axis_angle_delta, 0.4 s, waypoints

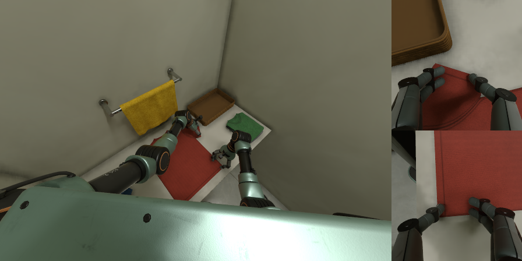R 398 -105 24, -24 35 -90, 71 70 8, 45, tips 0 -31 146, 12 30 147, -12 30 147. L 627 35 24, 26 -34 -90, -88 -48 -8, 45, tips 0 32 145, 12 -30 146, -12 -30 146. Base. Head 5 57. Camera 124 6 790, 54 5 -84, 9 -100 0

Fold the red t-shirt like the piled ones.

right position: -0.2 0.2 -0.4; gripper: 4.5; thumb: 0.0 0.0 0.0; index: 0.0 0.0 0.0; middle: 0.0 0.0 0.0
left position: 0.0 -0.1 -0.3; gripper: 4.5; thumb: 0.0 0.0 0.0; index: 0.0 -0.1 0.0; middle: 0.0 -0.1 0.0
base: 0.0 0.0 0.0
